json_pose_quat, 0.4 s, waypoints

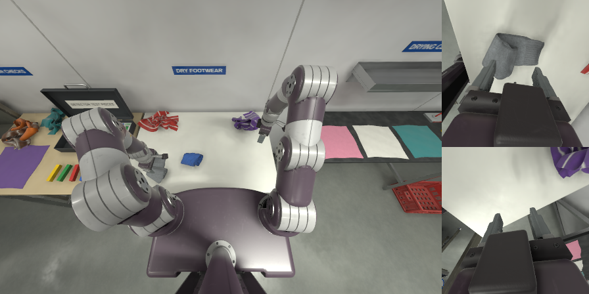R 471 -226 1013, 1 0 -100, 94 -35 1, 60. L 329 365 952, 15 12 -98, 98 -13 14, 80. Base. Head 0 60. Camera 10 0 1693, 50 0 -87, 0 -100 0
{"right": {"position": [0.471, -0.226, 1.013], "rotation": [0.003, 0.820, 0.572, 0.003], "gripper": 0.060}, "left": {"position": [0.329, 0.365, 0.952], "rotation": [0.004, 0.745, 0.660, 0.098], "gripper": 0.080}, "base": [0.000, 0.000, 0.000], "head": [0.000, 1.048]}

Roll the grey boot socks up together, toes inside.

{"right": {"position": [0.471, -0.227, 1.013]}, "left": {"position": [0.309, 0.376, 0.942], "rotation": [0.011, 0.756, 0.645, 0.109], "gripper": 0.077}}
